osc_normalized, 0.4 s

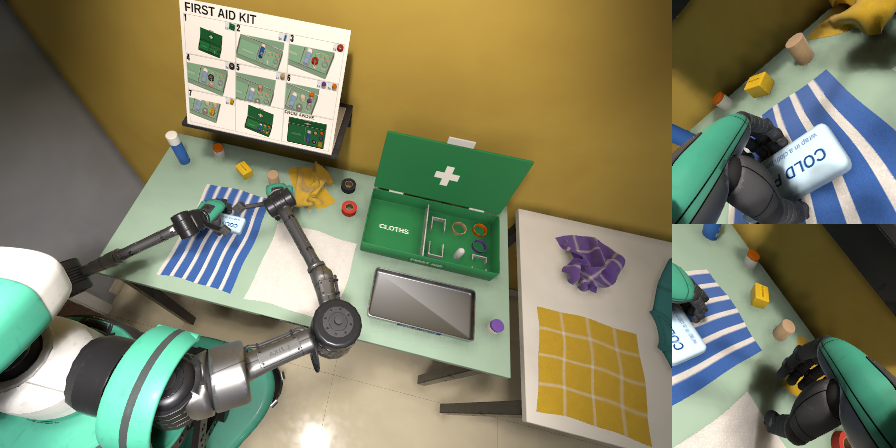R 558 -207 133, 0 0 -100, 91 42 0, 39, tips 15 20 124, 21 74 125, 4 74 125, -12 75 122, -28 77 109. L 533 -18 20, 10 0 -99, -99 0 -10, 67, tips 14 -5 125, 21 -87 126, 4 -87 126, -12 -87 122, -27 -85 109. Base. Camera 65 -458 1019, 48 6 -87, 22 -97 5

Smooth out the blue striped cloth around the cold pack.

[0.000, 0.000, 0.000, 0.000, 0.000, 0.000, 0.18, 0.000, 0.000, 0.000, 0.000, 0.000, 0.000, 0.000, 0.000, 0.000, 0.000, 0.000, 0.000, 0.000, 0.000, 0.000, 0.002, 0.006, 0.029, 0.000, 0.000, 0.000, -0.48, 0.006, -0.011, 0.000, 0.000, 0.000, 0.000, 0.000, 0.000, 0.000, 0.000, 0.000, 0.000, 0.000, 0.000, 0.000, 0.000, 0.000, 0.000]
